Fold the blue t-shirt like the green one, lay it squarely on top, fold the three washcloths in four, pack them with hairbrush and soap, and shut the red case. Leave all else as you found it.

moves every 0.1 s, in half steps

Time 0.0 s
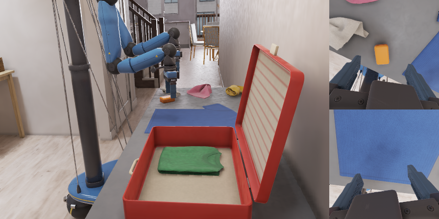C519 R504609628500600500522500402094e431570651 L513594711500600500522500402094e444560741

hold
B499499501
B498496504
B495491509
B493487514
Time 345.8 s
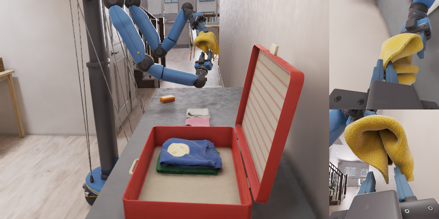C519 R563564703529443577586482453040e471569655 L561536704541561432468579552007e491565753

R508486514
R503492508
hold
hold
R500500500
R500500500500500500460
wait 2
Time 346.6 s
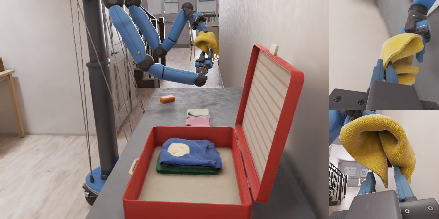C519 R564563705529443577586482453040e472569656 L561536704541561432468579552007e491565753

hold
hold
hold
hold
hold
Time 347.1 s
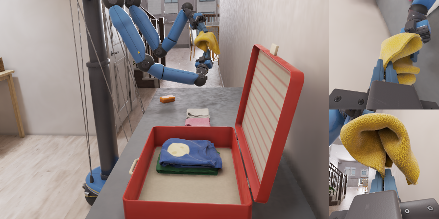C519 R564563705529443577586482453007e472569656 L561536704541561432468579552007e491565753

hold
hold
hold
hold
hold
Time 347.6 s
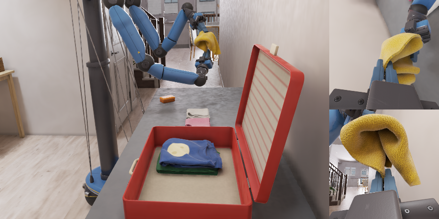C519 R564563705529443577587482453007e472569656 L561536704541561432468579552007e491565753

hold
hold
hold
hold
hold
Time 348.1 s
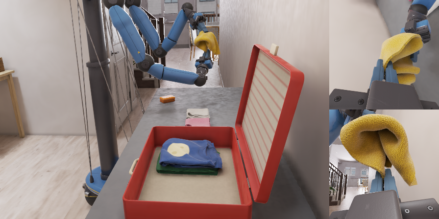C519 R564563705529443577587482453007e472569656 L561536704541561432468579552007e491565753

hold
hold
hold
hold
hold
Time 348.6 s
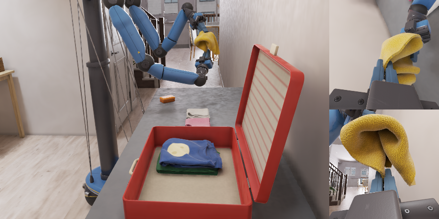C519 R564563705529443577587482453007e472569656 L561536704541561432468579552007e491565753

hold
hold
hold
hold
L498500504
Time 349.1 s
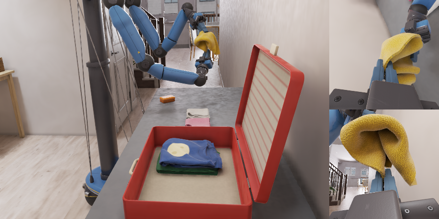C519 R564563705529443577587482453007e472569656 L561536704541561432468579552007e491565753

L496502505
L495502506
L495502506
L495500506
L496500505
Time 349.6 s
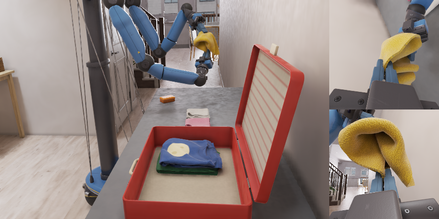C519 R564563705529443577587482453007e472569656 L560537706541561432468579552007e490566754

L498500504
hold
hold
hold
hold
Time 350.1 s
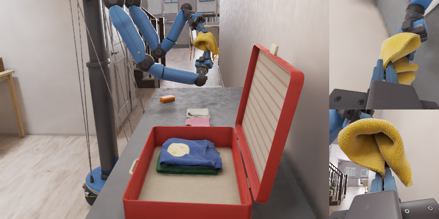C519 R564563705529443577587482453007e472569656 L560537706541561432468579552007e490566754

R500502497497502502500 L497502502
R501504494493502508500 L493504508
R501506492491502512500 L492508513
R502508489489504516500 L489510516500498500500
R503510488487504517500 L487512517502496499500
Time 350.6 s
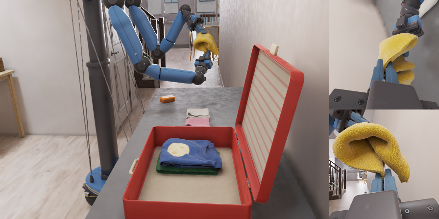C519 R564565703537453580587487452007e467571654 L558539709542561433467579552007e487568755

R503510488487504517500 L487510517502496499500
R503510488487504517500 L490510517
R503510488487504517500 L490512517500498500500
R503510488486504515500 L489512518500496500500
R503510488486502515500 L487510517
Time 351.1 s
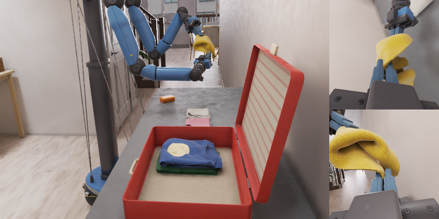C519 R565568699545469584587494451007e460573653 L555543714544561434466579551007e481570757

R502510486487502517500 L487510517500498500500
R502512486489504516500 L490510517500498500500
R502510489491504512500 L492508513500498500500
R502506493493502510500 L493506510500498500500
hold
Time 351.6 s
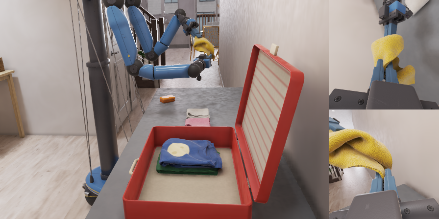C519 R566570697550483585586500449007e457573652 L553545717545561435464579550007e477572759

R500502497
hold
hold
hold
hold
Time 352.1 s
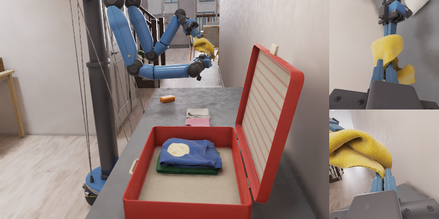C519 R566570696550483585586500449007e457573652 L553545717545561435464579550007e476572759

hold
hold
hold
hold
hold
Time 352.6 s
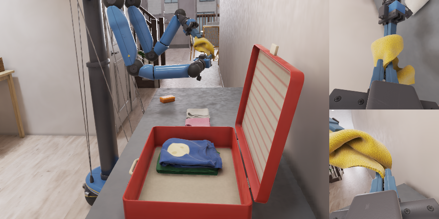C519 R566570696550483585586500449007e457573652 L553545717545561435464579550007e476572759

hold
hold
L498496504
L495492506
L494490509
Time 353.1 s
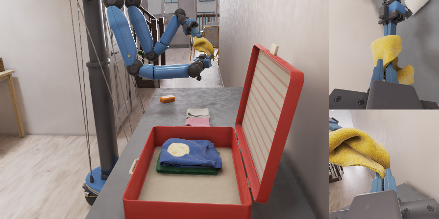C519 R566570696550483585586500449007e457573652 L552545718545561435464579550007e476572759

L494488509
L494488509
L496488511
L496488511
L494486512
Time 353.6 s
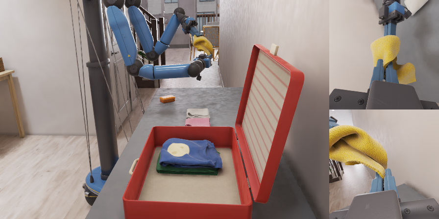C519 R566570697550483585586499449007e457573652 L551543719545561435464579550007e477571760

hold
hold
hold
hold
hold
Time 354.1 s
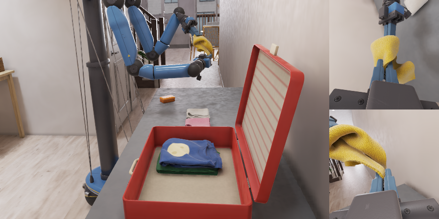C519 R566570697550483585586499449007e457573652 L551543720545561435464579550007e478571760

hold
L498492507
hold
hold
hold
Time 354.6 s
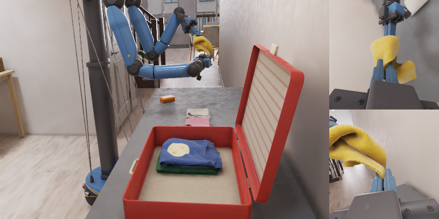C519 R566570697550483585586499449007e457573652 L551543720545561435464579550007e478571760

hold
hold
hold
hold
R500502493496504501500 L501494502
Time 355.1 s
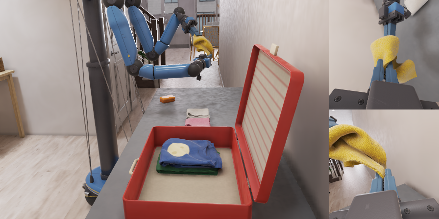C519 R566570697550483585586499449007e457573652 L551543720545561435464579550007e478571760

R500498490488506501500 L503496498
R502492489481510501500 L506500495
R502488489474512502500 L508504491
R502486489472512503500 L509504488
R502484489474512502500 L509504488
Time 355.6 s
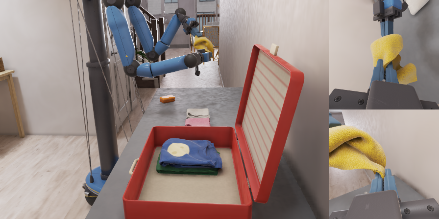C519 R566567694558502581581489442007e453574653 L553544717545561435465579550007e478571759

R503482490473512500500 L509504488
R504480495473510500500 L507504490
R502482496473510500500 L506502491
R502482496473512500500 L507500492
R504482495473512500500 L505500494
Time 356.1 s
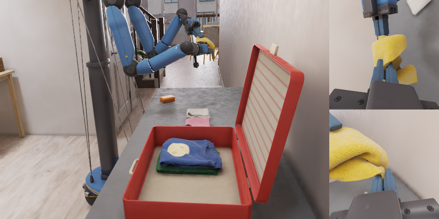C519 R567562693566523571575474439007e453574653 L556545715545561435465579550007e479571758

R505480496471512501500 L504500495
R505480496472512503500 L504500495
R505480494474512502500 L504500495
R507482492473510500500 L504498495
R508480494473510500500 L504498495
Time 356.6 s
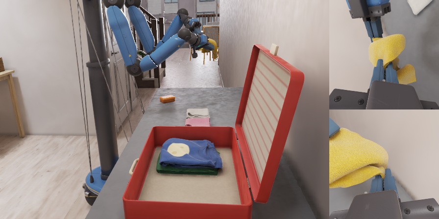C519 R569557691573541555569458440007e457573655 L557545713545561435465579550007e480571757

R508480494471512501500 L504500495
R506480495471512501500 L502500496
R508478494473512500500 L502498499
R508478494474512502500 L502498499
R506484495478508501500
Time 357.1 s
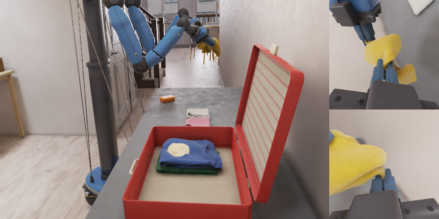C519 R571551689577554534563444445007e465571658 L557545712545561435465579550007e480570757

R505488496486506501500
R502494496493504500500
hold
hold
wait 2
R500494500494502499500 L493500510495496504537
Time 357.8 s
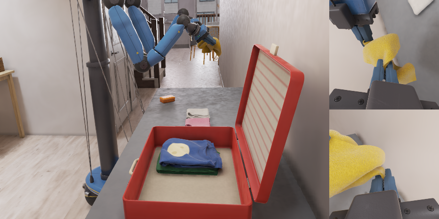C519 R572550689578555530562442447007e467570660 L557545712545561435465579550007e480570757

R500488497487506499500 L485498521492492509500
R500482497481508501500 L478498534488490514500
R500480497476510501500 L469500543483488517500
R502480496473510500500 L469498543480486520500
R501480494473510500500 L474498536481484521500
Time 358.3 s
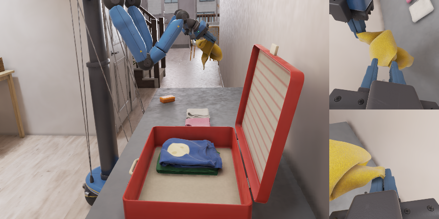C519 R572546688579560513558433454007e472568664 L551545721544558432449579534034e475572761

R501482494476510501500 L482500523483486520500
R501486494478508501500 L488500511481486519500
R501490494484506502500 L495500504480486520500
R500490497490506500500 L497502500481486521500
R500490497492504499500 L497506500483484520500
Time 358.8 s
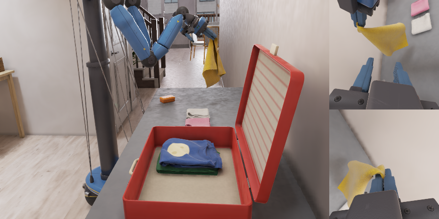C519 R572542686579561496556426463006e476565669 L548545725543554428431571512044e471573763

R499490498490504500500 L496510501481484519500
R499490498490504500500 L494512499481486519500
R500490497493504500500 L497514500483486520500
R500492497493504500500 L499516498483486520500
R502492499490502500500 L499518498481484519500
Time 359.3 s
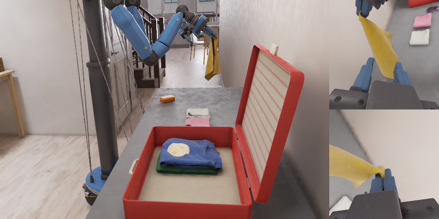C519 R572540686578561488555423467006e478564672 L547549725544550425418556490044e464575762

R500492497490502500500 L497522500481484519500
R500492497493504500500 L497524500481486519500
R499492498493504500500 L497526500481486519500
R499494498490504500500 L498528501483484520500
R500496497490504500500 L500530500483484520500
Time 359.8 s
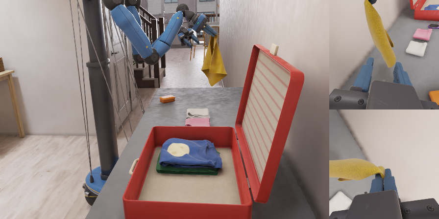C519 R572538685578560481554421472006e479563674 L547556725546544423412536468044e455576761

R500494497493504500500 L500532500481486519500
R499494496493504500500 L500534500480486520500
R499496496490504500500 L499536498480484520500
R500496497490504500500 L499538498481484519500
R499496498492502499500 L500538500484486519500
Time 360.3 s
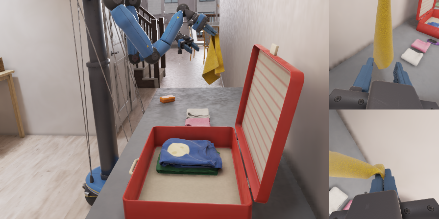C519 R573537684577558473553419477006e480562676 L547566724550539422414512451044e446576760

R499498498493502500500 L500530500486488515500
R499500498496502501500 L500522500490492510500
L502512499495496506500
hold
hold
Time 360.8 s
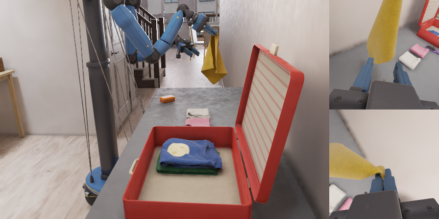C519 R572537684576557470553418479006e480562677 L547571724551537423417500445044e442575760

hold
hold
hold
hold
hold
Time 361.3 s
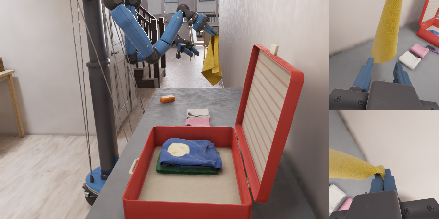C519 R572537684576557470553418479006e480562677 L547571724551537423417500445044e442575760

hold
hold
hold
hold
hold
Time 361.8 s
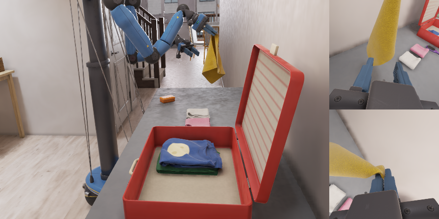C519 R572537684576557470553418479006e480562677 L547571724551538423417500445044e442575760

hold
hold
hold
hold
hold
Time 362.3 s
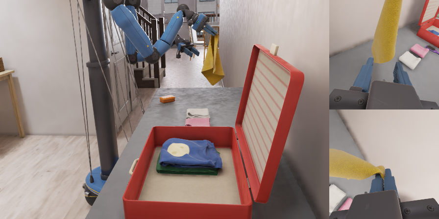C519 R572537684576557470553418479006e480562677 L547571724551538423417500445044e442575760

hold
hold
hold
hold
hold
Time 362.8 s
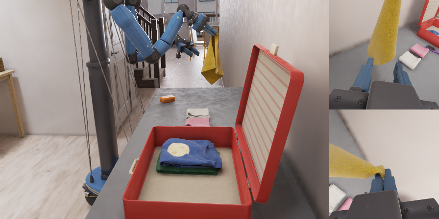C519 R572537684576557470553418479006e480562677 L547571724551538423417500445044e442575760

hold
hold
hold
hold
hold
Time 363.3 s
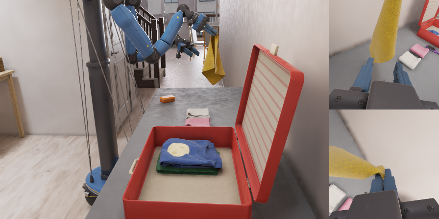C519 R572537684576557470553418479006e480562677 L547571724551538423417500445044e442575760

hold
hold
hold
hold
hold
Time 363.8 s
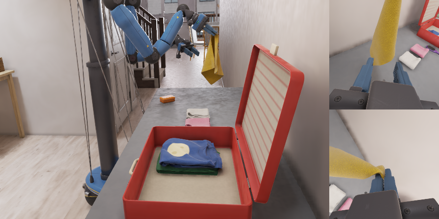C519 R572537684576557470553418479006e480562677 L547571724551538423417500445044e442575760

hold
hold
hold
hold
hold
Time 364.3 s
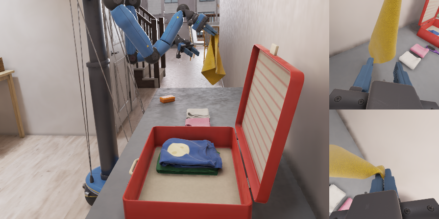C519 R572537684576557470553418479006e480562677 L547571724551538423417500445044e442575760

hold
hold
hold
hold
hold
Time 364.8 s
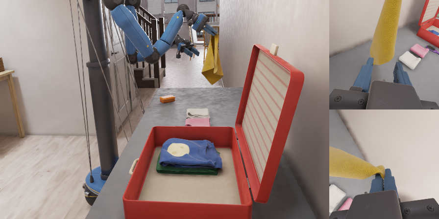C519 R572537684576557470553418479006e480562677 L547571724551538423417500445044e442575760

hold
hold
hold
hold
hold
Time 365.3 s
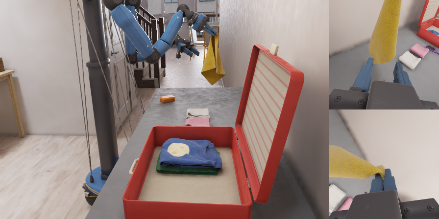C519 R572537684576557470553418479006e480562677 L547571724551538423417500445044e442575760

hold
hold
hold
hold
hold
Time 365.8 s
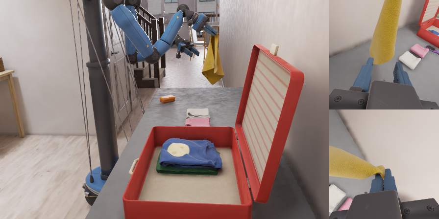C519 R572537684576557470553418479006e480562677 L547571724551538423417500445044e442575760

hold
hold
hold
hold
hold
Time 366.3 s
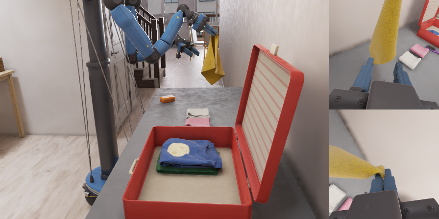C519 R572537684576557470553418479006e480562677 L547571724551538423417500445044e442575760

hold
hold
hold
hold
hold
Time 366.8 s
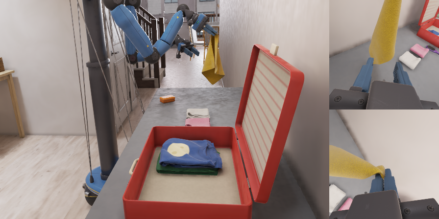C519 R572537684576557470553418479006e480562677 L547571724551538423417500445044e442575760

hold
hold
R500500500506502498500
R500500500513506498500
R500500500522508496500
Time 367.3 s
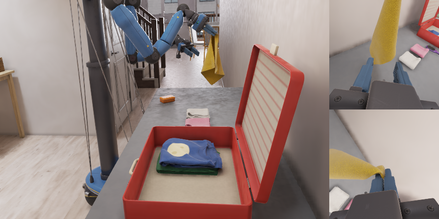C519 R573537684576558472551419471006e480562676 L547571724551537423417500445044e442575760

R500500500529510496500
R500500500532512496500
R501500502532512496500
R501500502531510495500
R500500503531510495500
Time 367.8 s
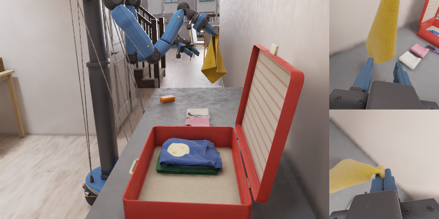C519 R573537684576562482543430443006e481561674 L547571724551538423417500445044e442575760

R500500503532510496500
R501500502532512496500
R501500502532512496500
R501500502532512496500
R501500502532512499500
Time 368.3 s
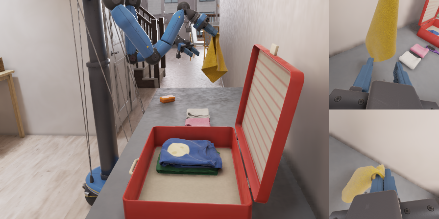C519 R573537685577563492533450420006e481562671 L547571724551538423417500445044e442575760

R500500503531512502500
R500500503531512502500
R498500501531512502500
R498500501531512502500
R501500502531512502500
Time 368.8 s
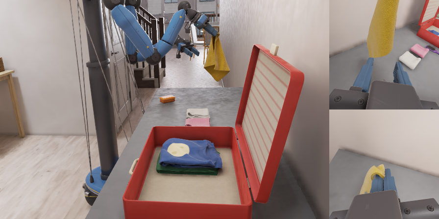C519 R573537685576565503523477405006e482562669 L547571724551537423417500445044e442575760

R501500502531512502500
R500500503531512502500
R501500502532514503500
R501500502531514505500
R500500503529512506500
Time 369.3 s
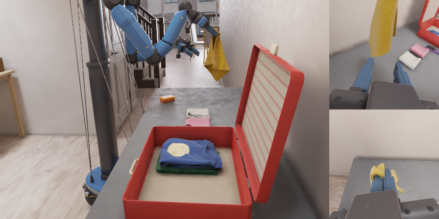C519 R573538686574565513511507401005e483562666 L547571724551538423417500445044e442575760

R500500503530512507500
R501500502530512507500
R501502502530514507500
R500500503530514507500
R500500503529512509500
